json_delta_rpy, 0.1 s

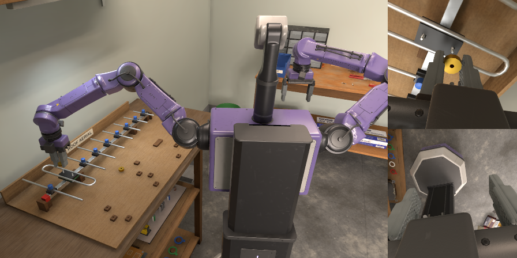R 381 -189 300, 0 0 -100, 0 -100 0, 94. L 102 756 126, 0 0 -100, 8 100 0, 24. Base. Camera -814 158 859, 85 6 -52, 7 -100 -1

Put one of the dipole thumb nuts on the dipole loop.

{"left": {"position": {"x": 0.2, "y": 0.0, "z": -7.0}, "grip": 0.00}}
